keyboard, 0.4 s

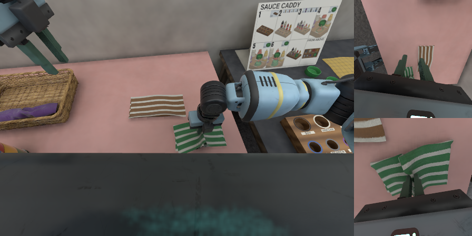R 95 509 235, -1 100 0, 99 1 14, 8. L -275 210 266, 0 100 0, 16 0 99, 31. Base. Head 0 60. Camera 1352, 0 87 50, 100 0 0

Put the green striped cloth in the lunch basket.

R> r46 w1 x4
